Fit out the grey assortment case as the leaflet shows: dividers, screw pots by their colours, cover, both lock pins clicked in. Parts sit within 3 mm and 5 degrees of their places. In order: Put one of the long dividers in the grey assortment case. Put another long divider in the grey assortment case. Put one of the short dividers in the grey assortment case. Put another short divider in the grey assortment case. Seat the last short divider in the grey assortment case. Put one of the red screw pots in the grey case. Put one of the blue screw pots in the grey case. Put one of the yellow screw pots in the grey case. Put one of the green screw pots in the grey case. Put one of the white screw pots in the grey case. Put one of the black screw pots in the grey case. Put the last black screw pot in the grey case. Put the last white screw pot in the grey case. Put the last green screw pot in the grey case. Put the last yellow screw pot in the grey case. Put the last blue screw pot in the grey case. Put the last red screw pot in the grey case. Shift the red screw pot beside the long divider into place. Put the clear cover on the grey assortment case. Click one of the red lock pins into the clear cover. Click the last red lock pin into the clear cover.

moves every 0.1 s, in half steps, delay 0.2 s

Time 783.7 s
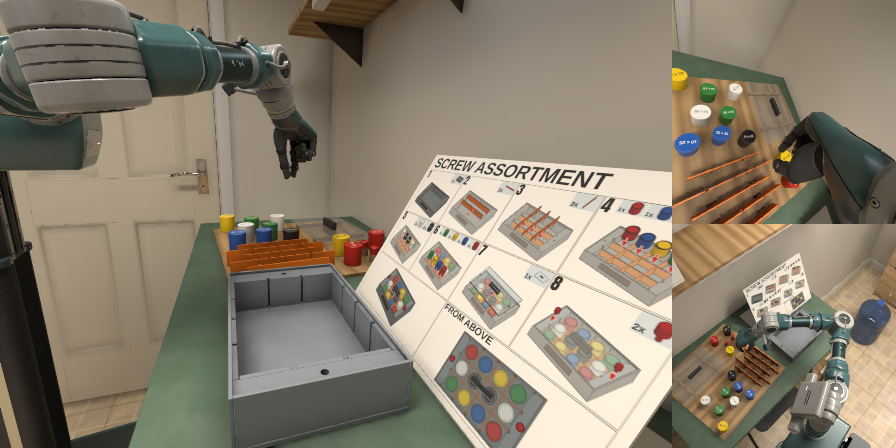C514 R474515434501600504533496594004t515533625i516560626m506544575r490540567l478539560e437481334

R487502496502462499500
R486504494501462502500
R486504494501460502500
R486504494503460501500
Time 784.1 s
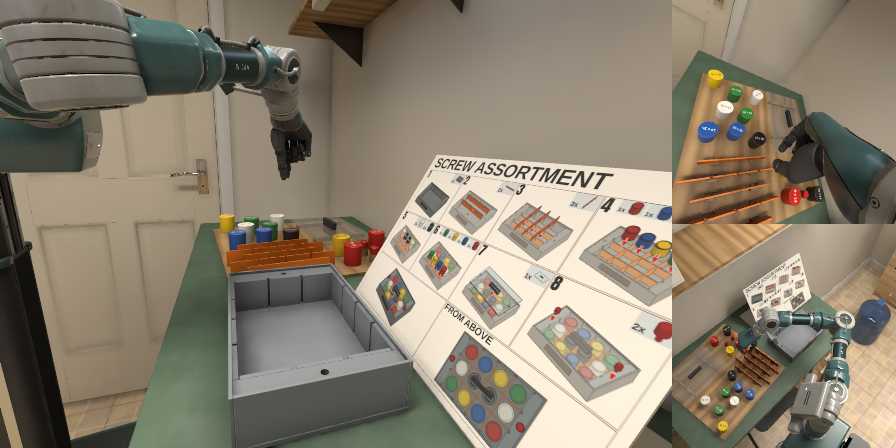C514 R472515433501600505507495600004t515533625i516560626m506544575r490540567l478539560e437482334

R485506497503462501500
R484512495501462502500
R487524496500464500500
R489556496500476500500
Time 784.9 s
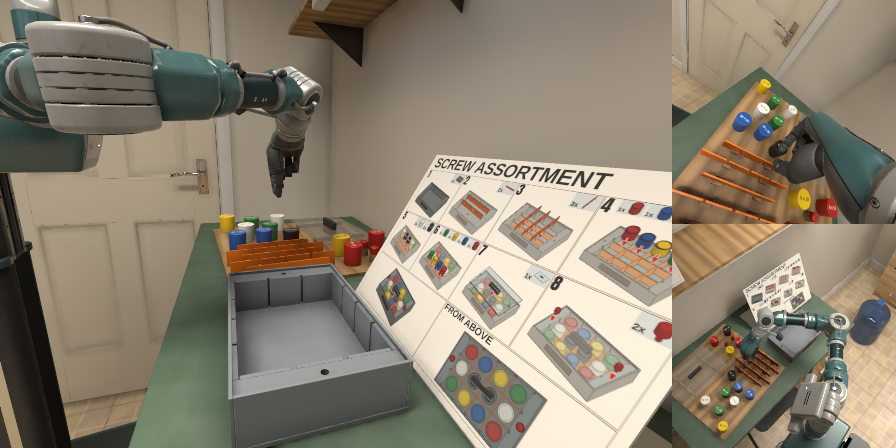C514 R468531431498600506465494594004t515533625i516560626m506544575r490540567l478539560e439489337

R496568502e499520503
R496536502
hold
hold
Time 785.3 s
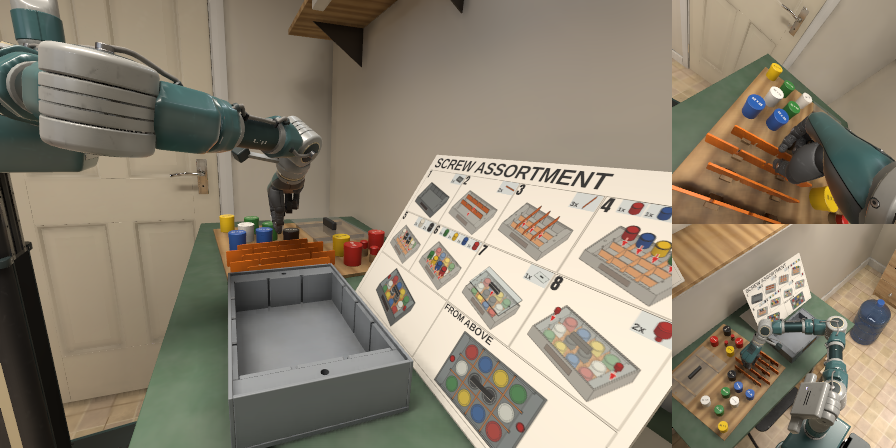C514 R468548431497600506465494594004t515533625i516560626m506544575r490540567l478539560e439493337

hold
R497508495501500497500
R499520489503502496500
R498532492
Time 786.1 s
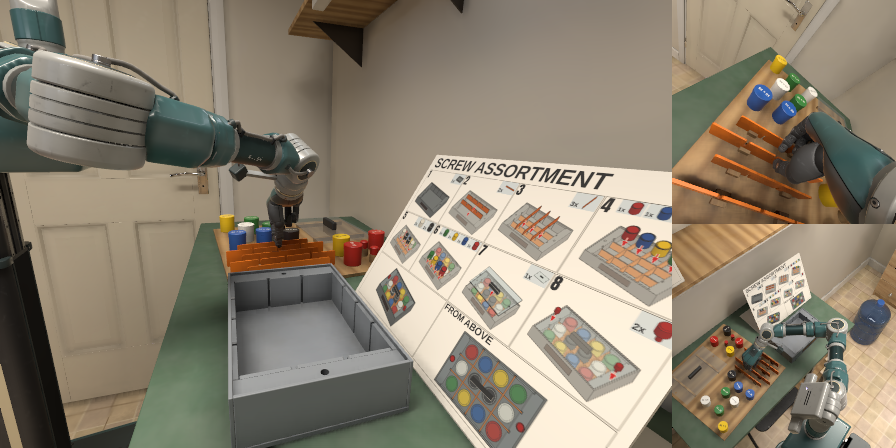C514 R468556430499600507466493594004t515533625i516560626m506544575r490540567l478539560e438495336

hold
hold
hold
Rt500507500i500495500
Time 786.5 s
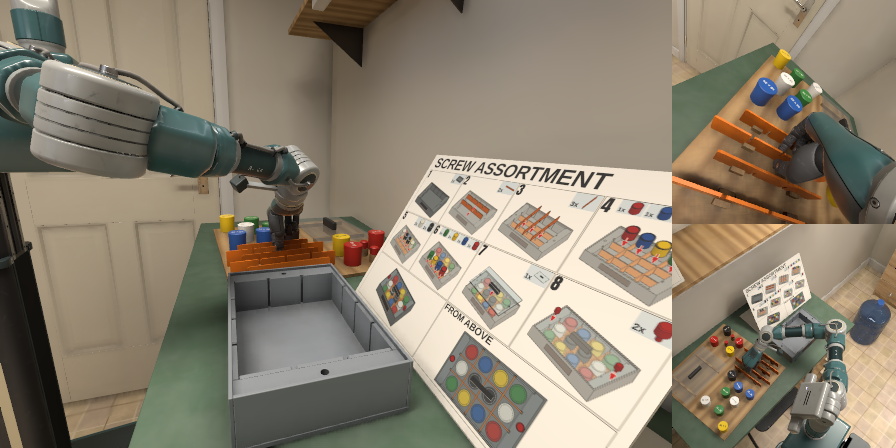C514 R468559430499600507466493594004t515533625i516560626m506544575r490540567l478539560e438496336

hold
Rt500507500i500494500
Rt500506500i501494500
R496484502t500503499i500497499
R498458501t501507497i501493497m500500498r500500498l501500498
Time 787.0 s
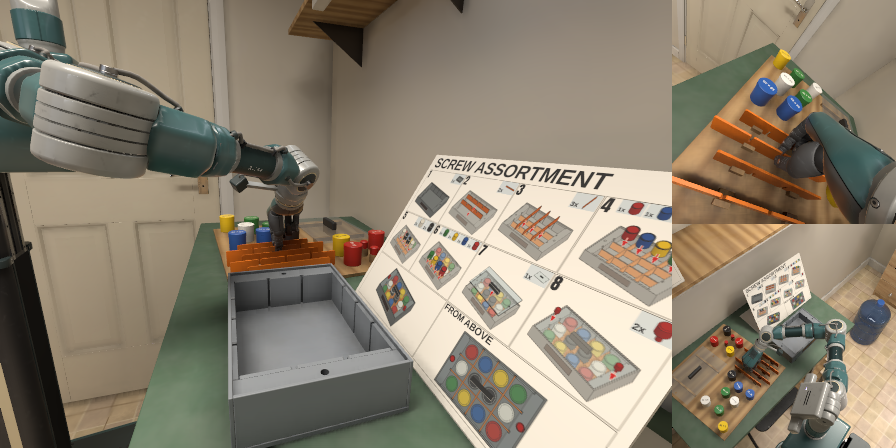C514 R468559430499600507466493594000t515540625i516555626m506544575r490540567l478539560e438496336

R499428498500502500500t501509496i501492496m500500497r500500497l501500497
R499408489500506500500t501509497m500500497e490466480
R501414475500516500500m500500497r500500497l501500497e480460470
R503444453500528500500i501492498m500500497r500500497e460468453
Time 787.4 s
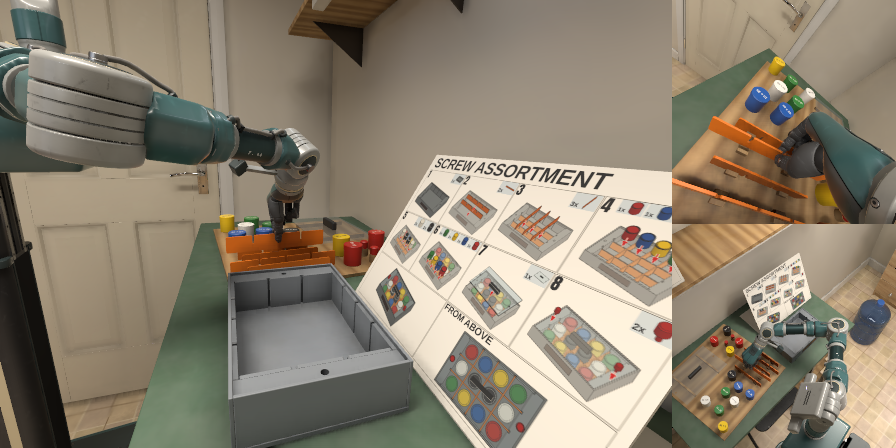C514 R468546429499600507468493594000t515541624i516554625m506544572r490540564l479539557e437492334

R505474439500536500500m500500497l500500498
R507488434499540498500i502491497m500500497r500500497l500500498
R505494435499540498500t501509497m500500497l500500498
R506496436500540500500m500500497r500501497l500501498
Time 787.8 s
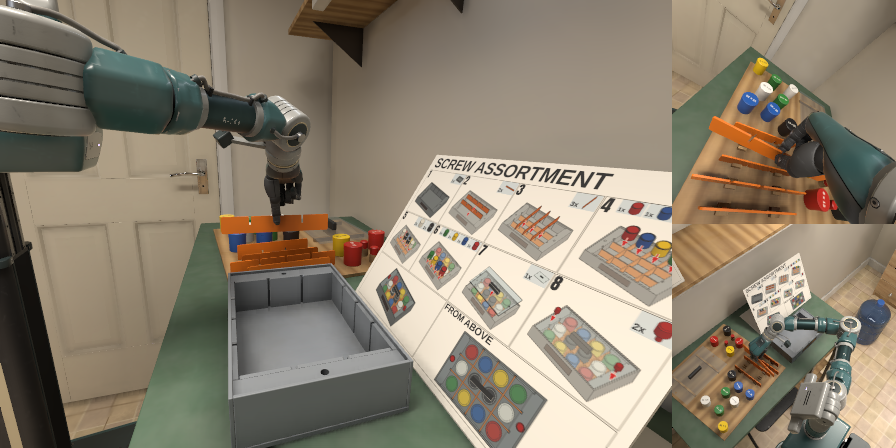C514 R470538417501600507491493599000t515541624i516554626m506544568r490540561l479539555e427486324

R506498436500540500500
R508500436499540498500m500500497r500501498l500501498
R506500436497540499500
R506498436497540499500
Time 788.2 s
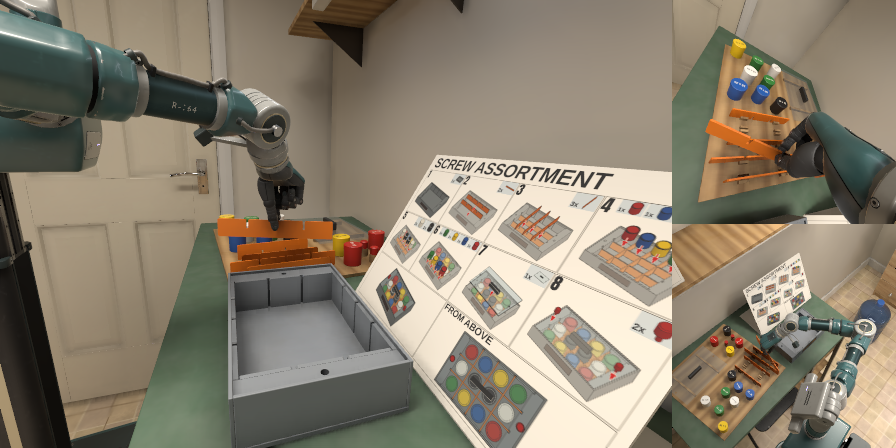C514 R472538403504600507519493598000t515541624i517554626m506544565r490541558l479540553e414482315

R506498436499538498500m500501498r500501499l500501499
R507498434499538498500
R507500434499540498500
R508500436499540498500r499501499
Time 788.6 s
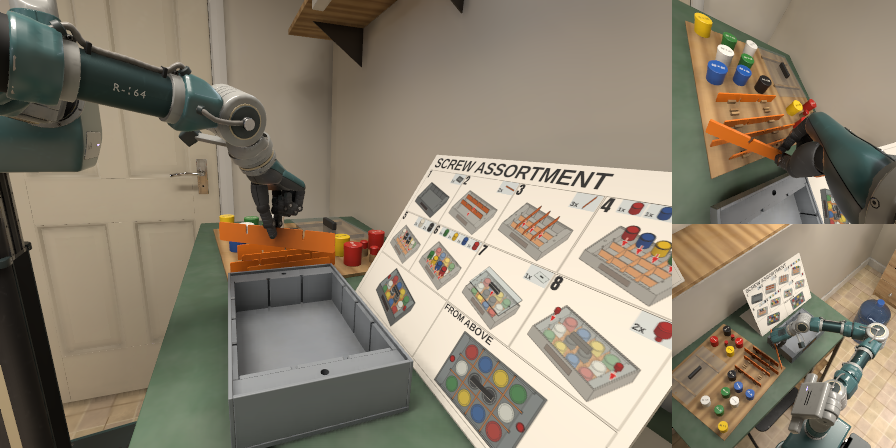C514 R474538390506600505545493589000t515541624i517554626m506545563r490541557l478541551e403478310

R506500436498540501500e455488487
R506498436498540501500
R508498436499540498500
R508498436499540498500
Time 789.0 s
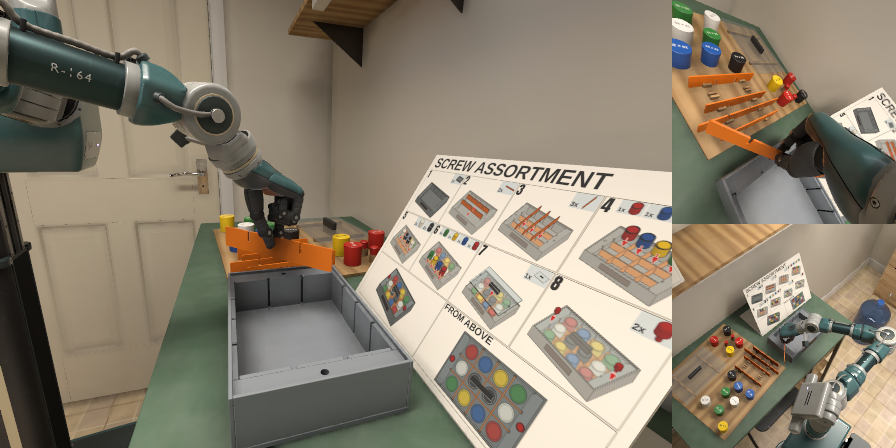C514 R476538376506600503569494572000t515541624i517554626m506545562r490542556l478542551e393474307

R508498436497540499500
R508498436497540499500
R508502436497540499500
R508502436497540499500
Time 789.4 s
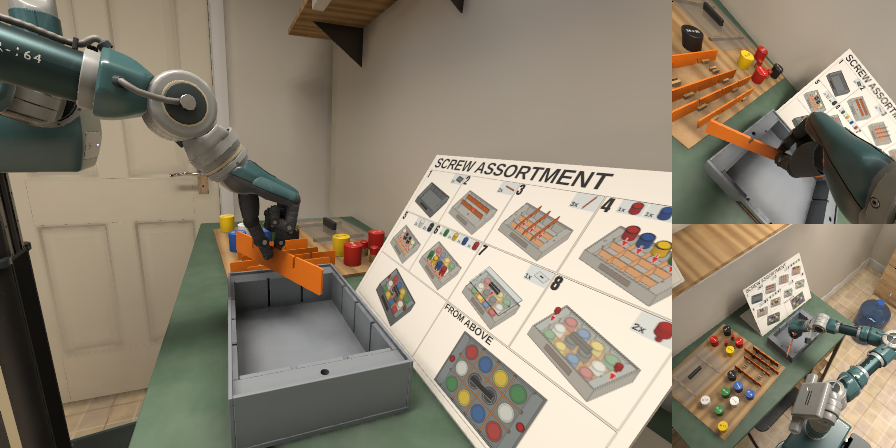C514 R478538362507600500586494550000t515541624i517554626m506545562r490542556l478542551e386471306

R507506443497536499500t502509497r500501500
R504512455499528498500
R502512472499518498500e496504500
R501506488e500508500
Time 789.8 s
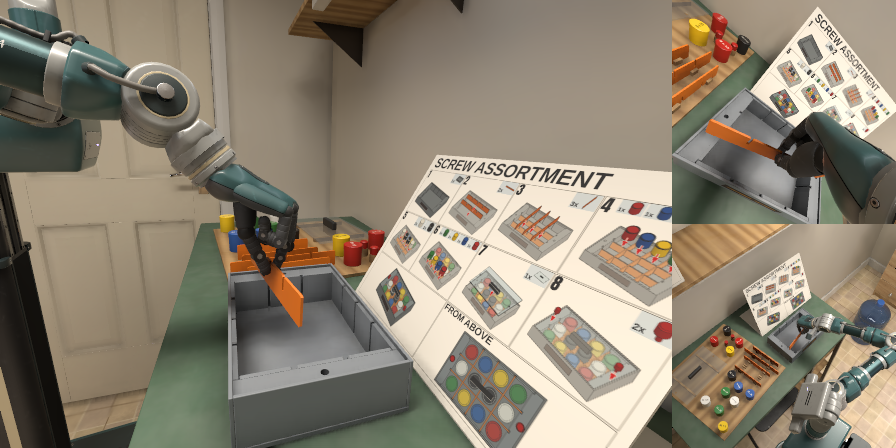C514 R480539350507600498596493527000t515541624i517554625m506545562r490543556l478542551e383469305

hold
hold
hold
R501504502499504498500
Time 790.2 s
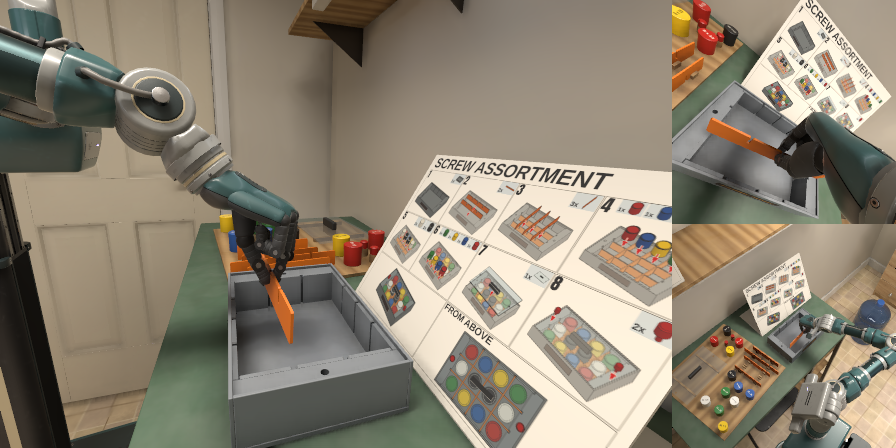C514 R480540348508600498597493524000t515541624i517554625m506545562r490543556l478542551e382470305

R505506502498508496500
R505506502497508495500
R505506502497508495500
R504508503
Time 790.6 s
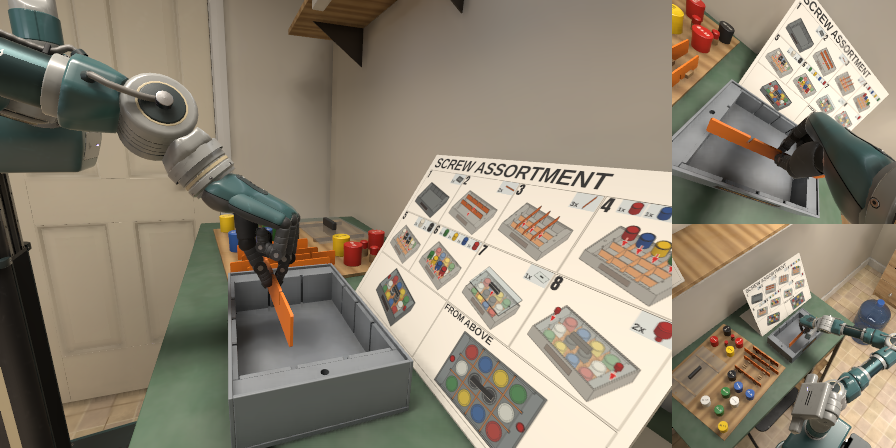C514 R482541348509599497598491520000t515541624i517554625m506545562r490543556l478542551e383471305

R499508503499502498500
R499508503
R496508502
R499508503
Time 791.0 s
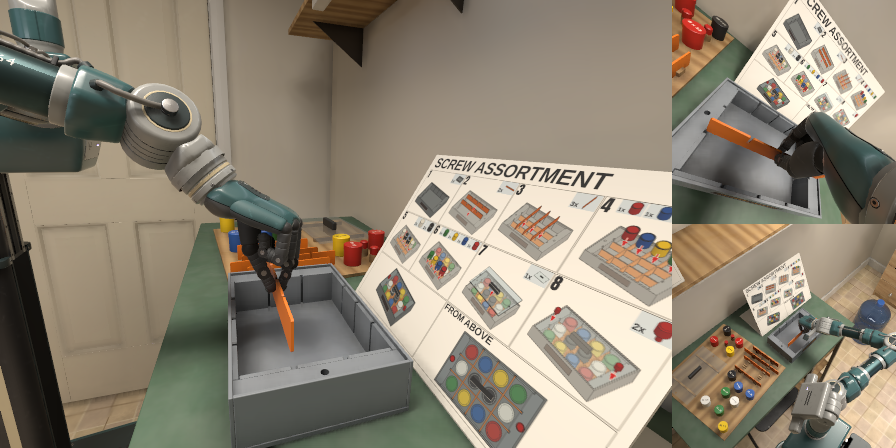C514 R482543348511599496598490518000t515541624i517554625m506545562r490543556l478542551e384471305

R498506501
R499504503
R499504503499502498500
R499506503
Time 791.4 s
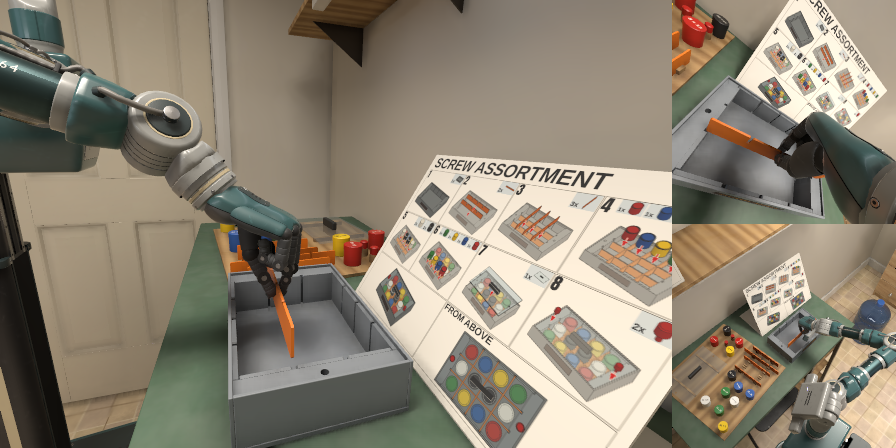C514 R482545348511599496598490518000t515541624i517554625m506545562r490543556l478542551e385472305

R499506503
R498506505
R496506506
R498506505503500501500
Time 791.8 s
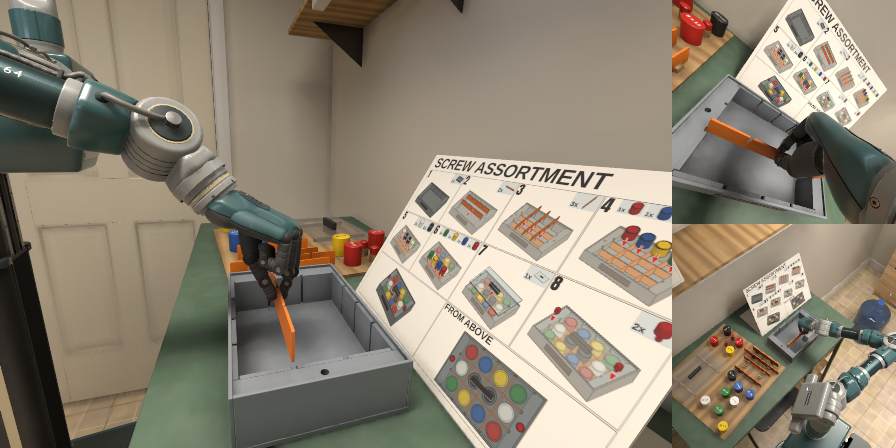C514 R482546348511599495598489517000t515541624i517554625m506545562r490543556l478542551e385472305

R499504503503498501500t503509497
R499504503
R499504503503498501500
R500508500
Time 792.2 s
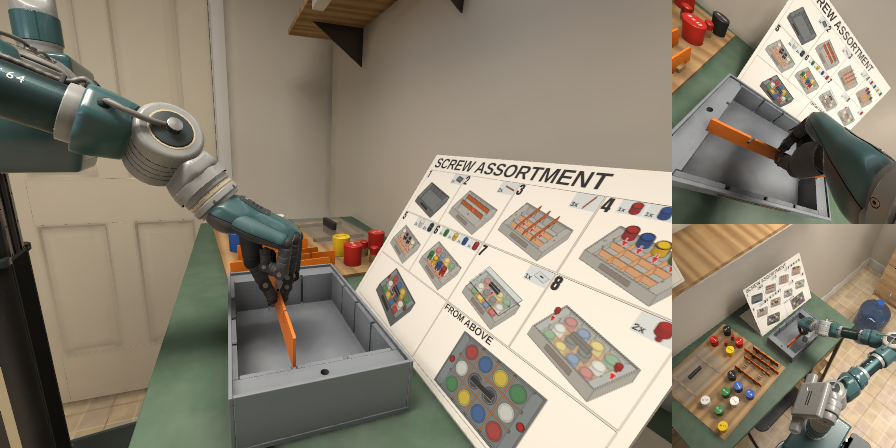C514 R483547348511599496598490518000t516541624i517554626m506545562r490543556l478542551e386472305

R499512498505500502500
hold
hold
hold
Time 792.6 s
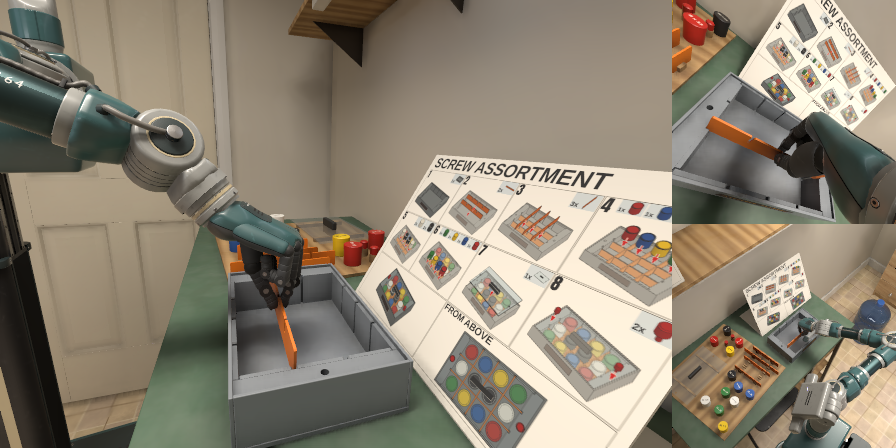C514 R483549348510600500598490518000t516541624i517554626m506545562r490543556l478542551e386472305

R496504502494502496500
R496506505490502494500
R496504505491500496500
R499500503
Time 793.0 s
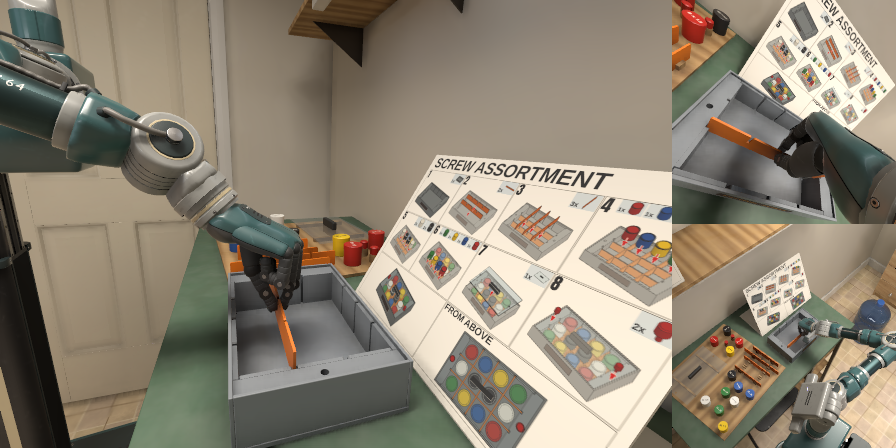C514 R482550348512599496598489518000t516541624i517554626m506545562r490543556l478542551e387473305

hold
hold
hold
R498510501504502500500
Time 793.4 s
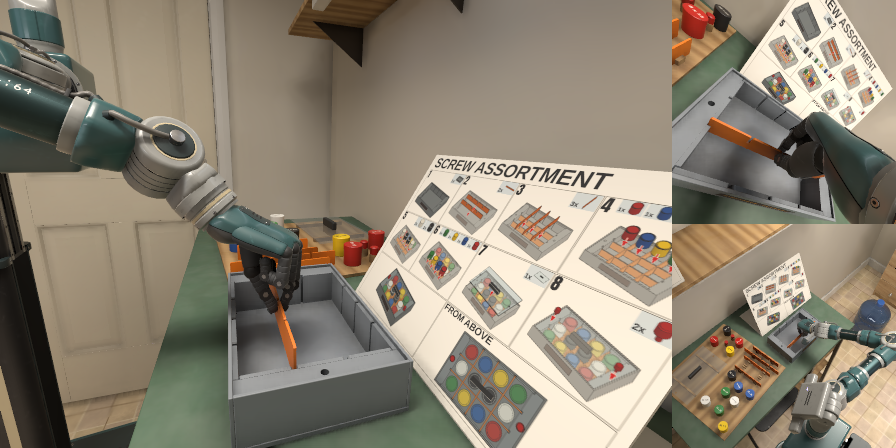C514 R483550348512599494598489518000t516541624i517554625m506545562r490543556l478542551e387473305

R498524501507502501500
R498532501
R498534501
R499530503
R497526504
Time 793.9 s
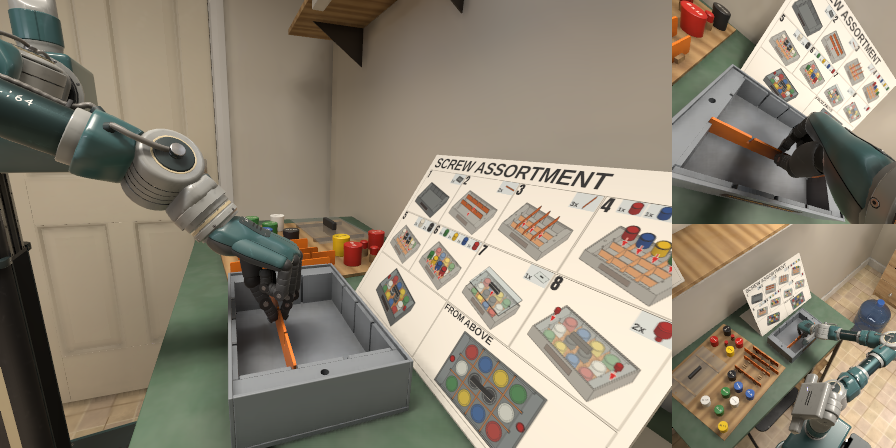C514 R483556348512599497598489517000t516541624i517554626m506545562r490543556l478542551e389474306

hold
R498504501
R498504501
hold
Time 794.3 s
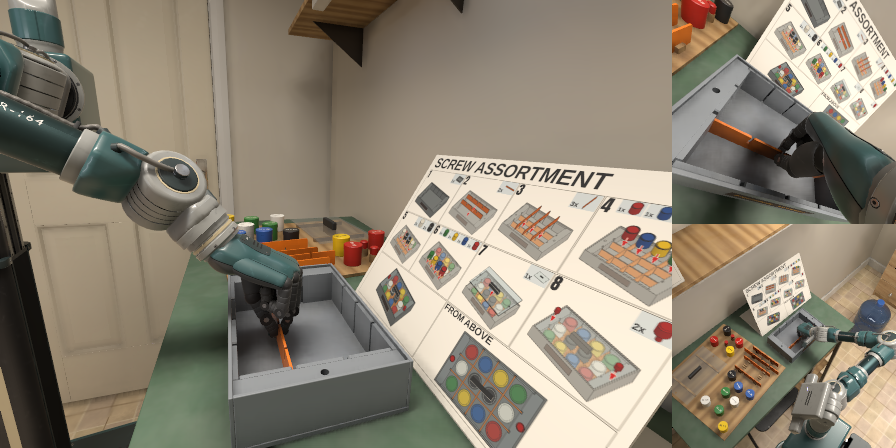C514 R483559348512599497598489517000t516541624i517554625m506545562r490543556l478542551e390475306

Rt502507498i500494498
Rt501502499i500498499
Rt500499500i500501500
R498504501t500499500
Rt500498500i500502500
Rt500498500i500502500
Rt500494500i499505500m500500502r500499501l500499501
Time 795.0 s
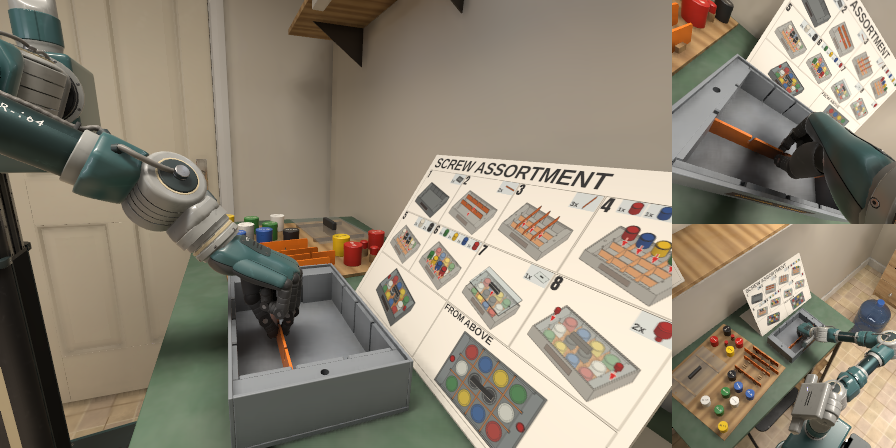C514 R483560348512599497598489517000t515540625i517556626m506545562r490543556l478542551e390475306

Rr500498504
Ri499503500m500499507r500499503l501498505
Rm500497506r500499507l501499504
R498494501m500499507l501498504
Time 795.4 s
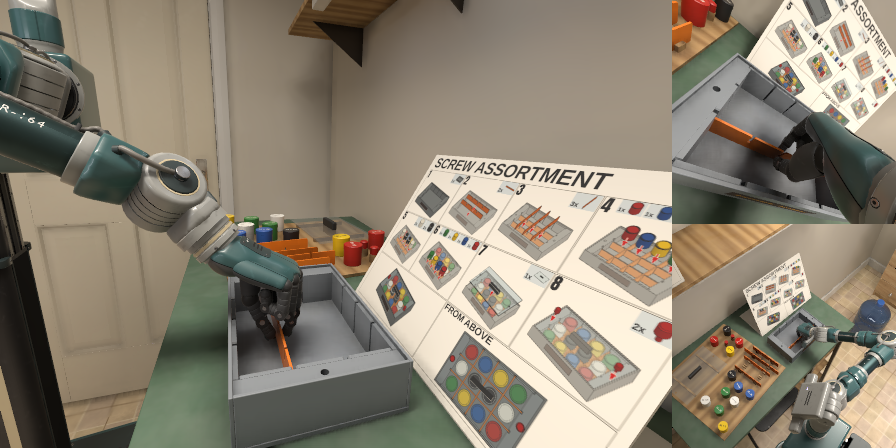C514 R483560348512599497598489517003t515534625i516560625m506545564r490541559l478541552e390475306

R498472501m500500505r500499505l500500504
R498448505500498500500r500500502
R497440520500486500500m500500502r500500502l500500502
R494446537501472502500m500500502l501500501e491486500
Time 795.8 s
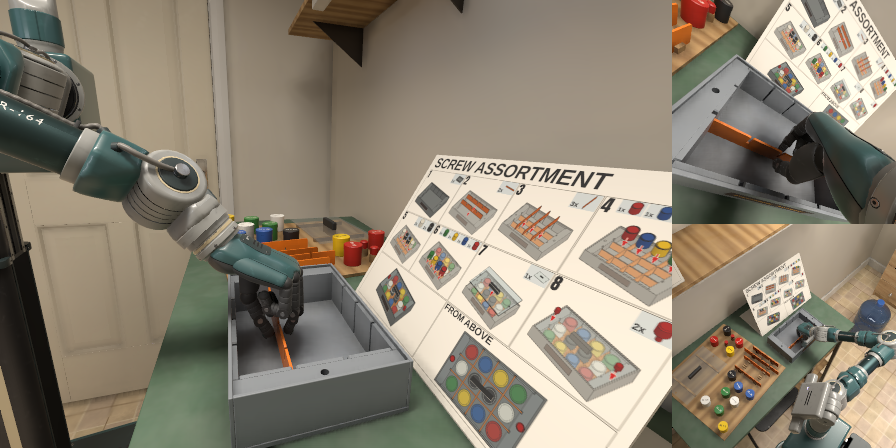C514 R483557348512599498598489517004t515534624i516561625m506543572r490540565l478539558e388473306

R493464548501464502500m500500501
R492480551501462502500
R493492553501460502500
R493494553501460502500
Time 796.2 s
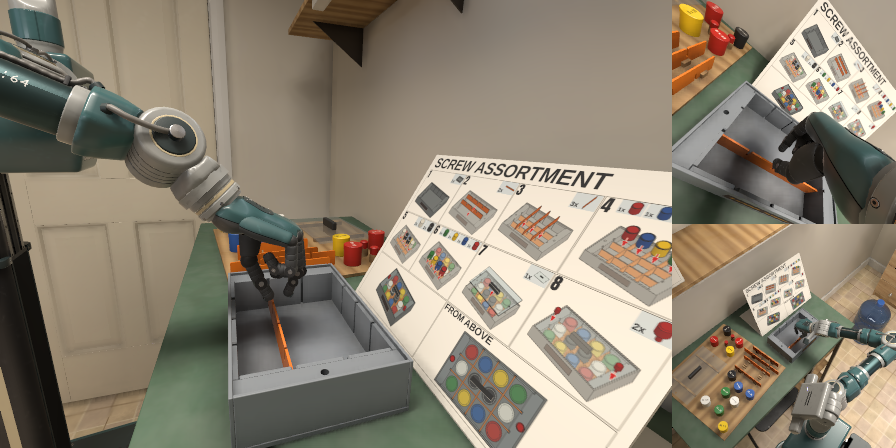C514 R482547355512599500593489536004t515534624i516561625m506543574r490540566l479539559e388471306

R493496553501460502500
R491498554501460502500
R493500553501460502500
R493500553501460502500
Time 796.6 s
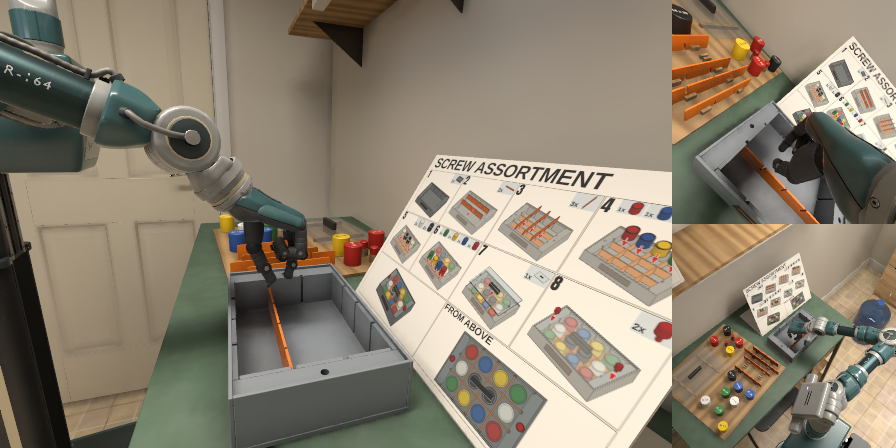C514 R481546366510599503579490560004t515534624i516561625m506543574r490540566l479539559e393472307

R493500553500460500500
R491498554500460500500
R491498552501460502500
R492498551501460502500
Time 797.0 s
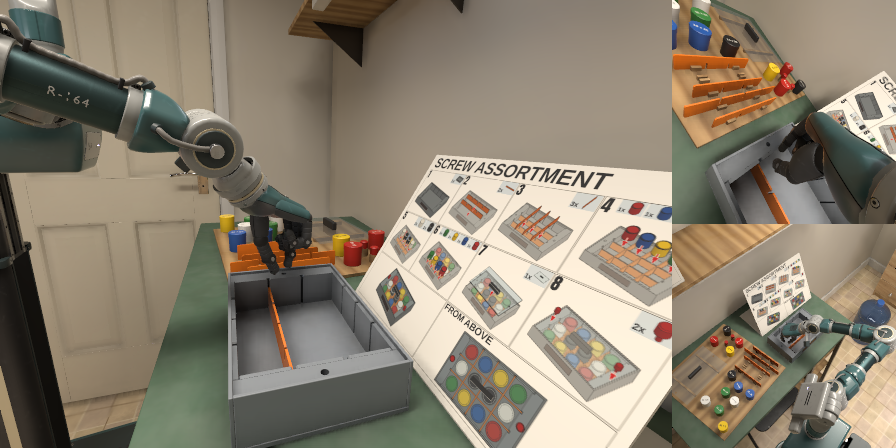C514 R480546376508600505560491580004t515534624i516561625m506543574r490540566l479539559e400476308

R492498551501460502500
R493500553500460500500
R492500551500460500500
R492498551498460501500
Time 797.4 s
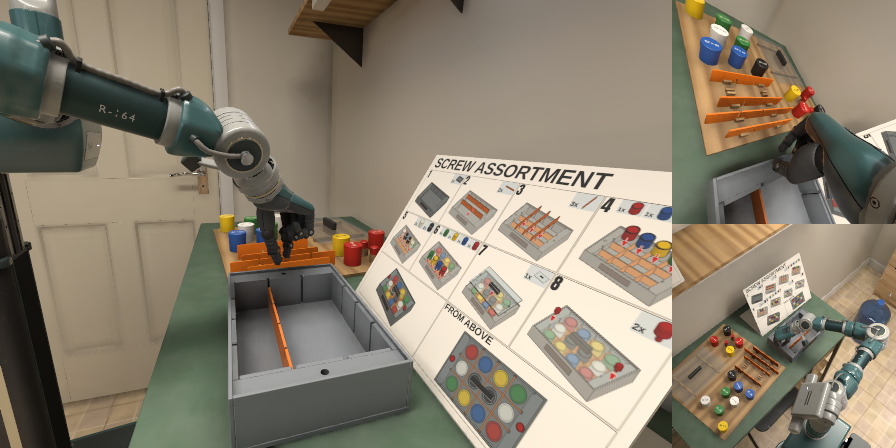C514 R478546387505600507535491593004t515534624i516561625m506543574r490540566l479539559e408480312

R492498551498462501500
R493498553501462502500
R492500551501462502500
R492500551498460501500
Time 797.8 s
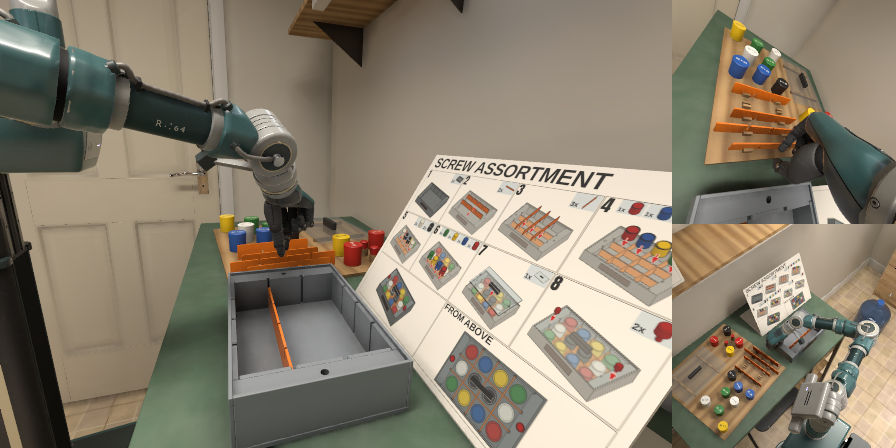C514 R477546398503600507508492599004t515534624i516561625m506543574r490540566l479539559e418485317

R492502551498460501500e552516541
R494506550498462501500
R494512541500470500500
R493516530500478500500
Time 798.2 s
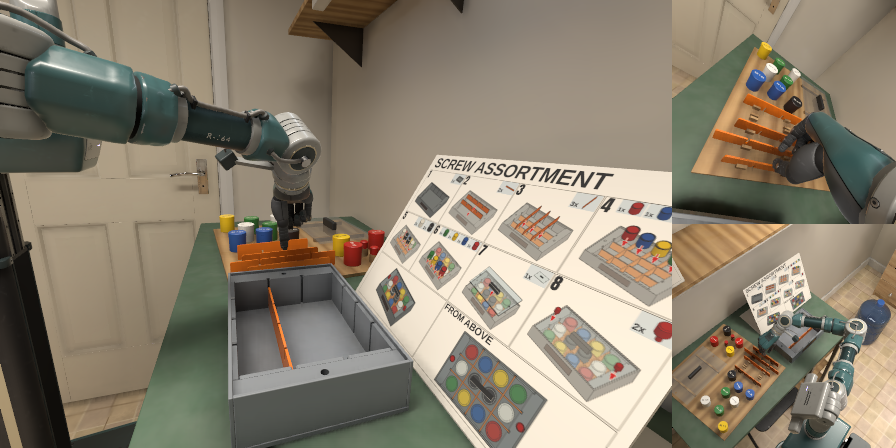C514 R476547408500600507480493598004t515534624i516561625m506543574r490540566l479539559e428488325

R494512514500488500500
R496504506
hold
hold
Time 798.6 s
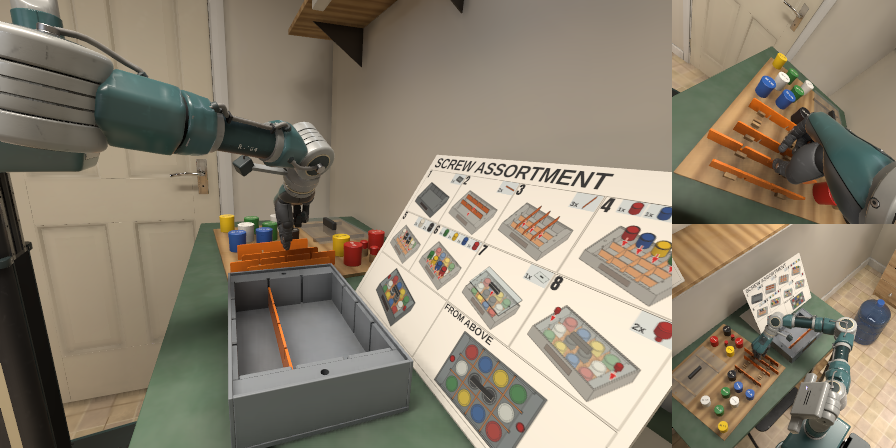C514 R475550413499600507467493594004t515534624i516561625m506543574r490540566l479539559e432490329

R498508501
R500520500
R500530500500498500500
R498534501
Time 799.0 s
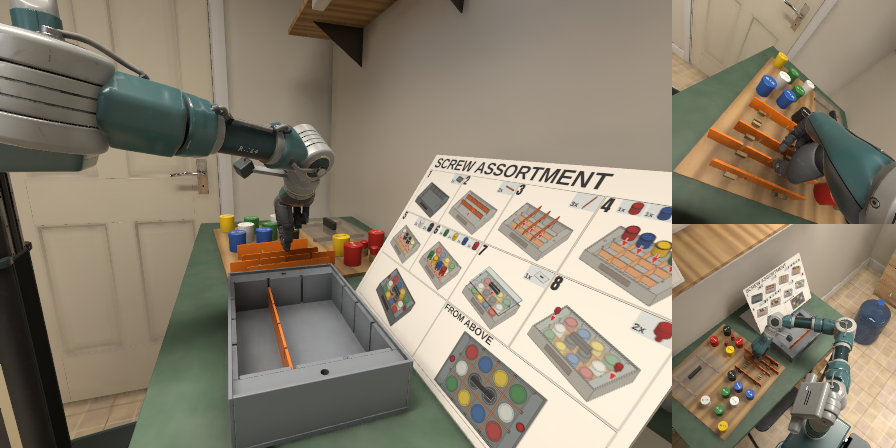C514 R475552413499600507467493594004t515534624i516561625m506543574r490540566l479539559e432491329

R496532502
R496526500
R496514500
hold
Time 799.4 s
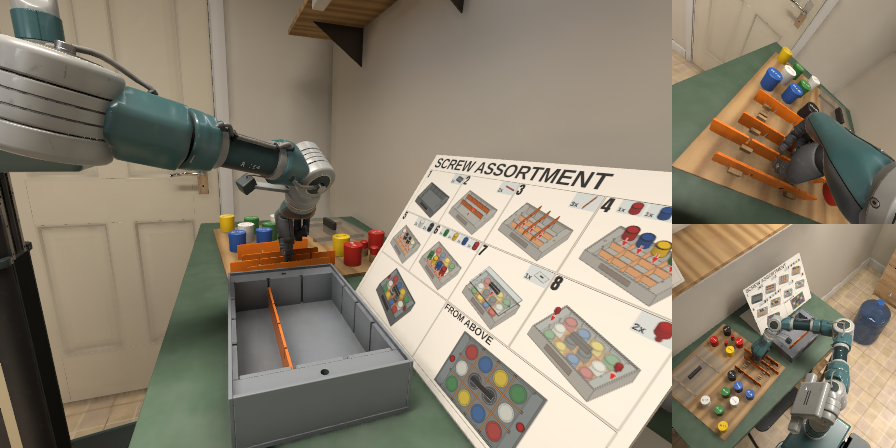C514 R476558413499600507466493594004t515534624i516561625m506543574r490540566l479539559e433493330

hold
Rt500503500i500497500
Rt499505500i500495500
Ri500495500
Rt500505500i501495500
